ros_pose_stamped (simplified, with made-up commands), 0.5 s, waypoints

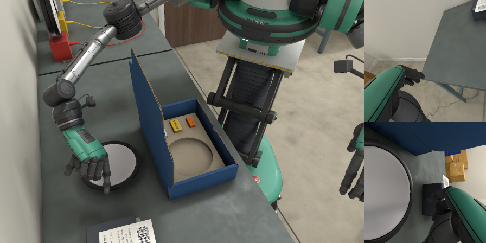R 702 -227 75, 54 1 -84, -3 100 -1, 72, tips 15 -12 123, 15 106 123, 7 43 75, -10 40 66, -22 39 59. L 493 311 203, 0 0 -100, -100 0 0, 96, tips 15 12 123, 21 -106 124, 4 -106 125, -12 -107 122, -28 -104 102. Base. Camera 949 149 687, -63 -30 -72, -44 90 1
right_pose: {position: {x: 0.7025, y: -0.2274, z: 0.0745}, orientation: {x: -0.016, y: 0.960, z: -0.002, w: 0.280}}
right_gripper: {position: 0.0719}
right_thumb: {thumb_x: 0.0152, thumb_y: -0.0123, thumb_z: 0.1228}
right_index: {index_x: 0.0150, index_y: 0.1058, index_z: 0.1235}
right_middle: {middle_x: 0.0065, middle_y: 0.0434, middle_z: 0.0745}
right_ring: {ring_x: -0.0101, ring_y: 0.0398, ring_z: 0.0658}
right_little: {little_x: -0.0218, little_y: 0.0390, little_z: 0.0593}
left_pose: {position: {x: 0.4929, y: 0.3109, z: 0.2033}, orientation: {x: 0.707, y: -0.707, z: 0.000, w: 0.000}}
left_gripper: {position: 0.0960}
left_thumb: {thumb_x: 0.0151, thumb_y: 0.0120, thumb_z: 0.1231}
left_index: {index_x: 0.0211, index_y: -0.1057, index_z: 0.1242}
left_middle: {middle_x: 0.0040, middle_y: -0.1062, middle_z: 0.1253}
left_ring: {ring_x: -0.0125, ring_y: -0.1069, ring_z: 0.1215}
left_little: {little_x: -0.0281, little_y: -0.1044, little_z: 0.1022}
base: {forward: 0.0000, left: 0.0000, turn_left: 0.000}

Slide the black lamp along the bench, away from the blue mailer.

right_pose: {position: {x: 0.7033, y: -0.2281, z: 0.0632}, orientation: {x: -0.010, y: 0.960, z: -0.003, w: 0.279}}
right_gripper: {position: 0.0715}
right_thumb: {thumb_x: 0.0151, thumb_y: -0.0125, thumb_z: 0.1234}
right_index: {index_x: 0.0153, index_y: 0.1057, index_z: 0.1237}
right_middle: {middle_x: 0.0066, middle_y: 0.0435, middle_z: 0.0746}
right_ring: {ring_x: -0.0102, ring_y: 0.0401, ring_z: 0.0653}
right_little: {little_x: -0.0215, little_y: 0.0389, little_z: 0.0594}
left_pose: {position: {x: 0.4927, y: 0.3109, z: 0.2035}, orientation: {x: 0.707, y: -0.707, z: 0.000, w: 0.000}}
